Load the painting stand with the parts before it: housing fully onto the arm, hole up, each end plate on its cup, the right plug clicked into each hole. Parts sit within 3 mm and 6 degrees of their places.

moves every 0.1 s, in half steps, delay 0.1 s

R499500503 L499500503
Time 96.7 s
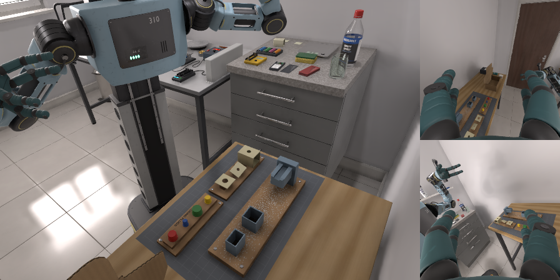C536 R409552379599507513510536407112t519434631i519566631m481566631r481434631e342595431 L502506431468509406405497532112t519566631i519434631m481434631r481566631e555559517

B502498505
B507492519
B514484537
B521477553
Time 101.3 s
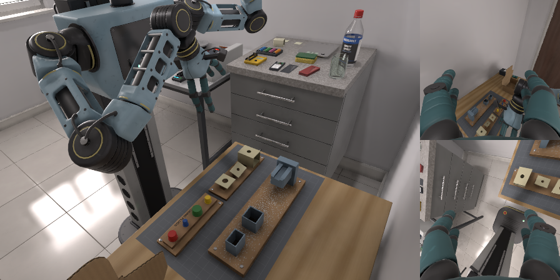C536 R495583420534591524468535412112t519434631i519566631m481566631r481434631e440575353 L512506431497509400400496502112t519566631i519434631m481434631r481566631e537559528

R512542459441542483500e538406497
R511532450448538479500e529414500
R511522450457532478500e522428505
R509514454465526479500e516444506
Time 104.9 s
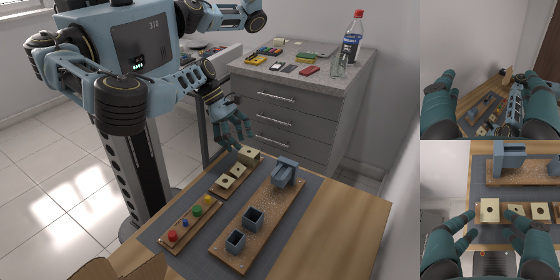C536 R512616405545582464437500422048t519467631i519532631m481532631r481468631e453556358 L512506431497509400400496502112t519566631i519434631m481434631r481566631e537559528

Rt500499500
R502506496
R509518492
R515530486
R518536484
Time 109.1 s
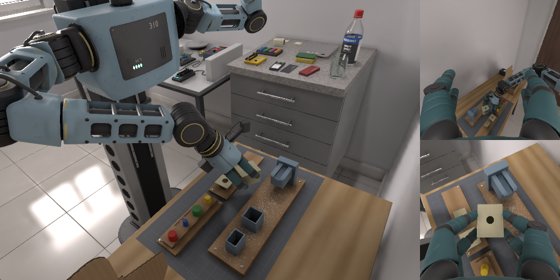C536 R512613366552582524542500409035t519475630i519526631m481526631r481475631e413544336 L511506430497509400400496502112t519566631i519434631m481434631r481566631e537559528

R534512452500450500500
R540516455499452498500
R542516461501456497500
R535514470501466497500
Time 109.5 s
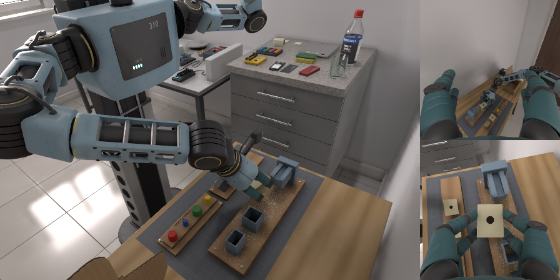C536 R517615359543582537565500424035t519475630i519526631m481526631r481475631e419550337 L511506430497509400400496502112t519566631i519434631m481434631r481566631e537559528

R526512478499476498500
R514506489499486498500
R506502494
hold
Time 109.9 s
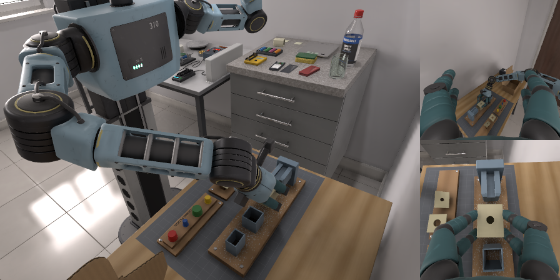C536 R522617354537582544577500436035t519475630i519526631m481526631r481475631e428554340 L512506430497509400400496502112t519566631i519434631m481434631r481566631e537559528

hold
hold
R503500505t500514496i500476491m500476491r500523491
R508500512
R511500517
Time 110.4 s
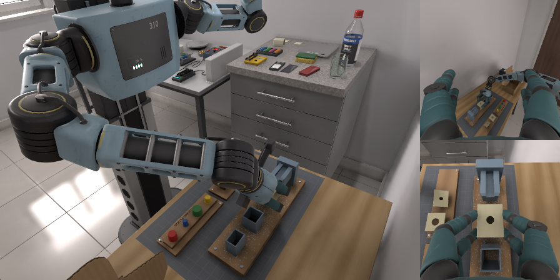C536 R523617354536582544578500437035t519475630i519526631m481526631r481475631e429554341 L511506430497509400400496502112t519566631i519434631m481434631r481566631e537559528

R512498519t500515496i500475491m500475491r500525491
R513498520i500474490m500474490
R516498521
R518500524
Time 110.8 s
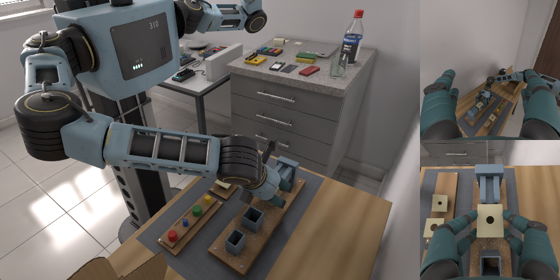C536 R525617357536582544578500437035t519475630i519526631m481526631r481475631e430554341 L511506430497509400400496502112t519566631i519434631m481434631r481566631e537559528

R521500529
R523500533e528494513
R524498534
R523498533
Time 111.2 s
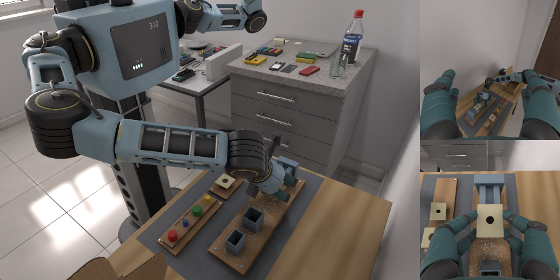C536 R528618361536582544578500437035t519475630i519526631m481526631r481475631e434554343 L511506430497509400400496502112t519566631i519434631m481434631r481566631e537559528

R521500529
R516500525
R513502520
hold
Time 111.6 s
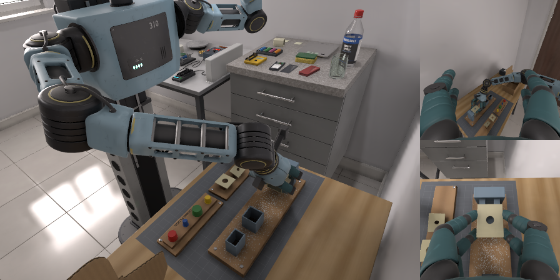C536 R532617366536582544578500437035t519475630i519526631m481526631r481475631e438554345 L511506430497509400400496502112t519566631i519434631m481434631r481566631e537559528

hold
hold
hold
hold
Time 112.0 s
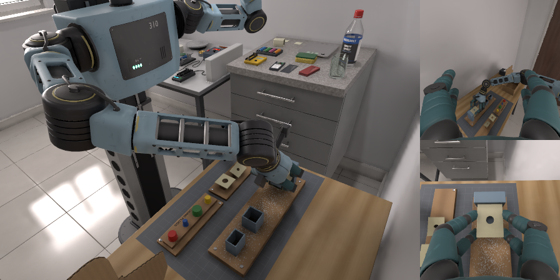C536 R533617367536582544578500437035t518475630i519526631m481526631r481475631e439554346 L511506430497509400400496502112t519566631i519434631m481434631r481566631e537559528

R498498501
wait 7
Rt500511497i500482494m500482494r500518494
R499500503t500503500i500495499m500495499r500505499
Rt500499500i500501500m500501500r500499500
Rt500497500i500503500m500503500r500497500
Rt500495500i500505500m500505500r500494500
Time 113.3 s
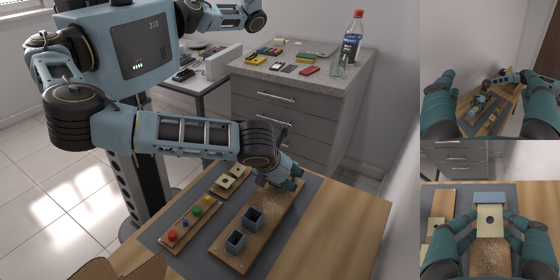C536 R533617367536582544578500437038t518473631i519527631m481527631r481473631e439554346 L511506430497509400400496502112t519566631i519434631m481434631r481566631e537559528

Rt500492500i500508500m500508500r500492500
R498500501i500506500m500506500
Rt500496500r500496500
Ri500501500
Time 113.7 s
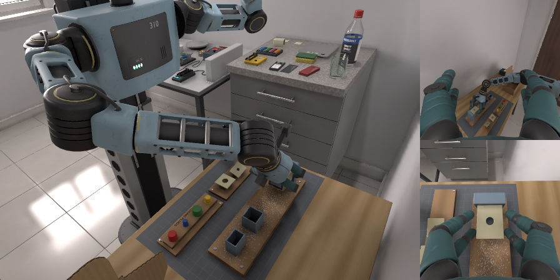C536 R534618368536582544578500437052t518466631i519534631m481534631r481466631e439554346 L512506431497509400400496502112t519566631i519434631m481434631r481566631e537559528

hold
R497494499
R496474498
R491452494
R484430494
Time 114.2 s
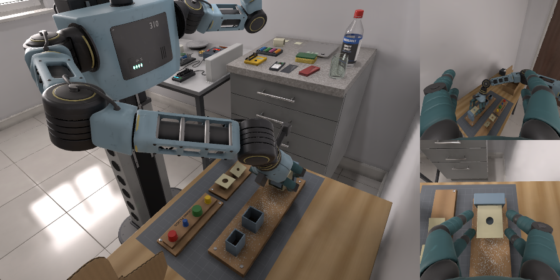C536 R533616367536582544578500437053t518465631i519534631m481535631r481465631e439553346 L512506430497509400400496502112t519566631i519434631m481434631r481566631e537559528

R472426497
R444450510502498499500
R415484524503498498500
R393522538505498497500
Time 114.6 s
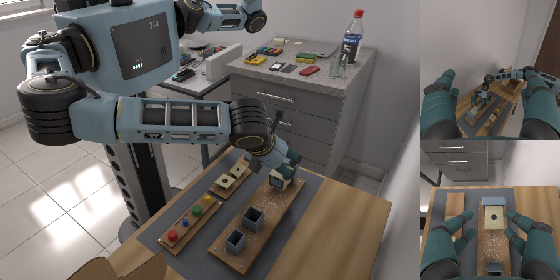C536 R528606367537582544578499437053t518465631i519534631m481535631r481465631e434548342 L512506431497509400400496502112t519566631i519434631m481434631r481566631e537559528

R383544547507498496500e404508469
R387554549508498497500
R399552546508498497500
R419544538506500498500
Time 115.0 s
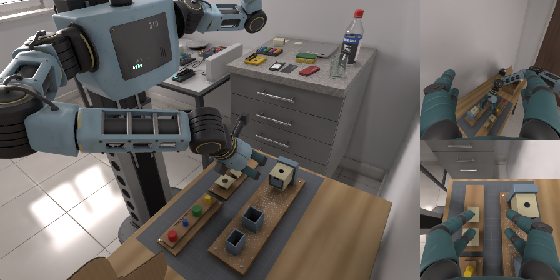C536 R511612374539580547578499437053t518465631i519534631m481535631r481465631e418549337 L511506430497509400400496503112t519566631i519434631m481434631r481566631e537559528

R439532527
R465518516
R482510509502498499500
hold
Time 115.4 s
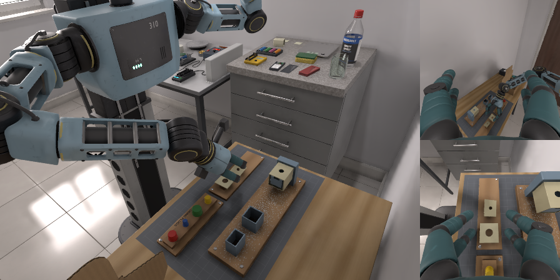C536 R502617378539578548578499437053t518465631i519534631m481535631r481465631e409550336 L511506430497509400400496502112t519566631i519434631m481434631r481566631e537559528

R497500502
hold
hold
R498508501
R498520501500502500500
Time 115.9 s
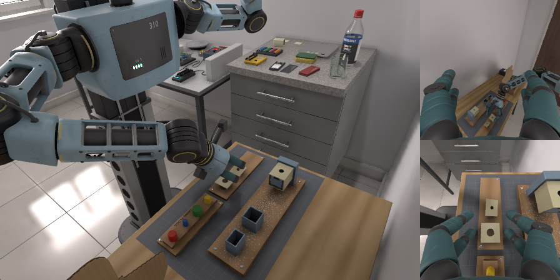C536 R502618378539578549578499438053t518465631i519534631m481535631r481465631e409551336 L511506430497509400400496502112t519566631i519434631m481434631r481566631e537559528

R500532500
R500534500
R498528501
hold
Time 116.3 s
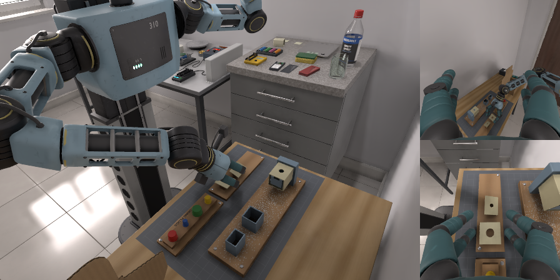C536 R502622378540578549578500437053t518465631i519534631m481535631r481465631e410553336 L511506430497509400400496502112t519566631i519434631m481434631r481566631e537559528

hold
R497500499
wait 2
Rt500505500i500495500m500495500r500505500
hold
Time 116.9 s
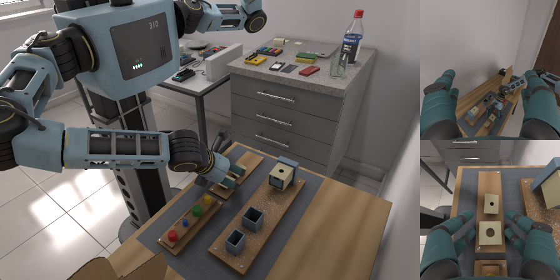C536 R502624378540578548578500437053t518465631i519534631m481535631r481465631e410554336 L511506430497509400400496502112t519566631i519434631m481434631r481566631e537559528

Rt500505500i500495500m500495500
Rt500505500i500495500m500495500r500505500
Rt500505500i500495500m500495500r500505500
Rt500500501i500499500m500499500r500501500
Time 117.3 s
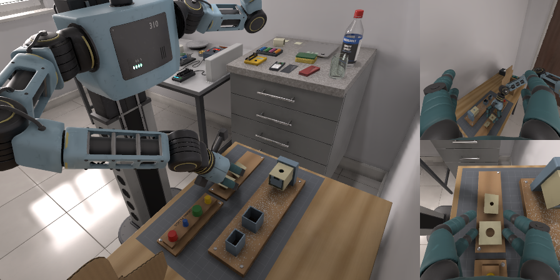C536 R502624378540578548578500437042t518471631i519529631m481530631r481470631e410554336 L511506430497509400400496502112t519566631i519434631m481434631r481566631e537559528

Rt500512497i500481495m500481495r500519495
Rt500522491i500466485m500465485r500535485
Rt500527488i500460479m500459479r500541479
Rt500492503i500512504m500500501r500501501
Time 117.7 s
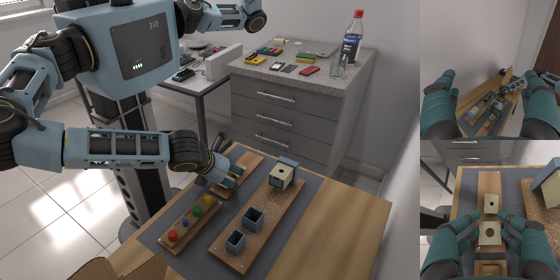C536 R502624378540578548578500437015t518483628i519514628m481526631r481474631e410554336 L511506430497509400400496502112t519566631i519434631m481434631r481566631e537559528

Rm500500501r500500501
hold
Rr500502500
Rm500497500r500503500
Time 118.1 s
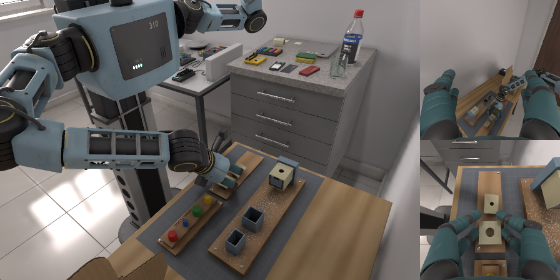C536 R502624378540578548578500437028t518477631i519521630m481527632r481473632e410554336 L511506430497509400400496502112t519566631i519434631m481434631r481566631e537559528

R498494501i500502500
R498478501
R500458496m500496499r500504499
R506446472
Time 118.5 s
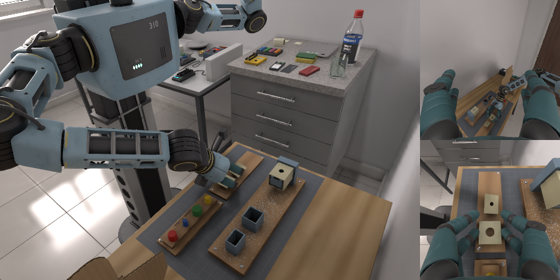C536 R502623378540578548578500437034t518475631i519525631m481527632r481473632e409553336 L511506430497509400400496502112t519566631i519434631m481434631r481566631e537559528

R513444446m500495499
R521456415m500495499r500505499e504488500
R527468394e517492501
R530480381m500495499
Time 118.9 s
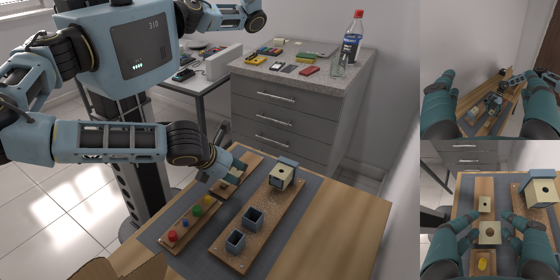C536 R503615371540578548578500437034t518475631i519525631m481527632r481473632e408551336 L511506430497509400400496502112t519566631i519434631m481434631r481566631e537559528

R532488380m500494498r500506498
R528496389
R524502404
R519508426m500494498
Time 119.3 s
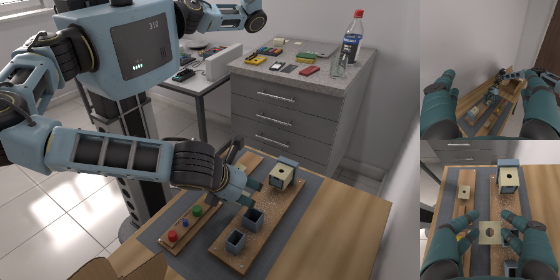C536 R509612352539578549578500437034t518475631i519525631m481527631r481473631e413551336 L511506430497509400400496502112t519566631i519434631m481434631r481566631e537559528

R513512446r500506499
R507508470m500493499r500507499
Rm500493499
hold
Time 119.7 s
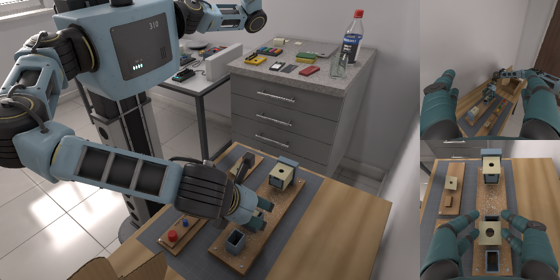C536 R512614342539578549578500437034t518475631i519525631m481527631r481473631e418554337 L511506430497509400400496502112t519566631i519434631m481434631r481566631e537559528

hold
R498500501m500492499r500508499
hold
hold
Rm500492498r500508498
Rm500491498r500509498
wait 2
R506500510
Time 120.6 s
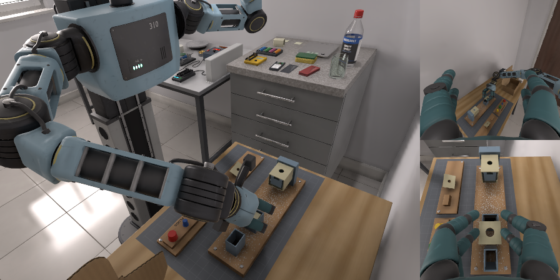C536 R512614341540578548578500437034t518475631i519525631m481526631r481474631e419554337 L511506430497509400400496502112t519566631i519434631m481434631r481566631e537559528

R514502517501500502500
R518506524r500510498
R518508524501498502500m500490497r500510497
R512512516
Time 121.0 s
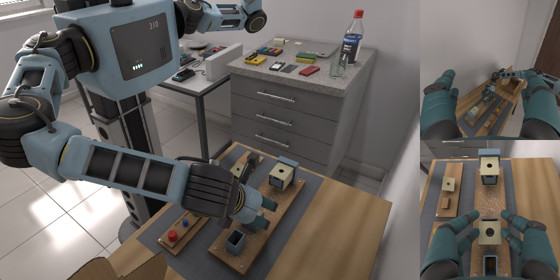C536 R514615344539578549578500437034t518475631i519525631m481526631r481474631e420554338 L511506430497509400400496502112t519566631i519434631m481434631r481566631e537559528

R506514510
R500516504r500510497
R498514504
R498510501m500489498
